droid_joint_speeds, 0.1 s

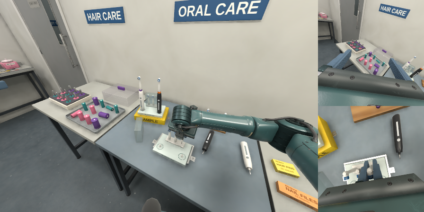R joints 73 33 -84 108 -131 98 103, 490 -144 92, 39 -23 -89, -51 -86 0, 12. L joints 6 49 48 133 -125 79 15, 413 464 392, 97 11 -19, 12 -99 4, 110. Torso joints 375. Base. Head -3 34. Camera 118 -5 521, 82 -4 -57, -5 -100 0

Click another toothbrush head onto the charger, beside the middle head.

[-0.05, -0.01, -0.03, -0.04, -0.06, -0.06, 0.00, 1.00, 0.00, 0.00, 0.00, 0.00, 0.00, 0.00, 0.00, 0.00, 0.000, 0.000, 0.000, 0.00, 0.00, 0.00]
